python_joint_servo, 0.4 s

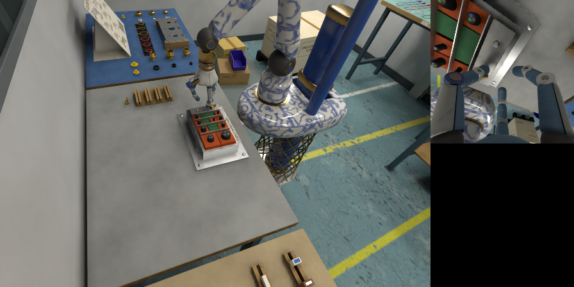R joints -10 6 -10 128 2 46 89, 390 5 87, 0 0 -100, 0 -100 0, 47, tips 0 -34 148, 26 14 147, -26 15 146. Torso joints 529. Base. Camera 641 720 705, -26 -59 -77, -94 33 7
arm.servo_j([-0.180, 0.113, -0.173, 2.236, 0.027, 0.797, 1.555])
arm.gripper.move(0.047)
arm.move_thumb(0.000, -0.034, 0.148)
arm.move_index(0.026, 0.014, 0.147)
arm.move_middle(-0.026, 0.015, 0.146)
torso.move(0.529)
base.move(0.000, 0.000, 0.000)

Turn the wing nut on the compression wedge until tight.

arm.servo_j([-0.191, 0.025, -0.167, 2.343, 0.001, 0.775, 1.591])
arm.gripper.move(0.043)
arm.move_thumb(0.000, -0.029, 0.146)
arm.move_index(0.025, 0.014, 0.146)
